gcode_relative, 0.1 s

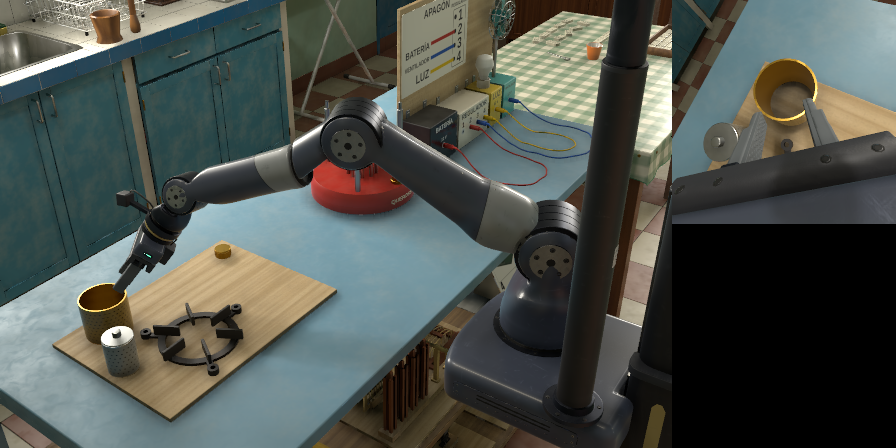R 749 343 134, 49 41 -77, 63 -78 -1, 45. Base. Camera -332 1063 970, 53 -67 -51, -80 -60 -4

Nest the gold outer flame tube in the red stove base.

G91 G1 X8.2 Y5.0 Z-6.1
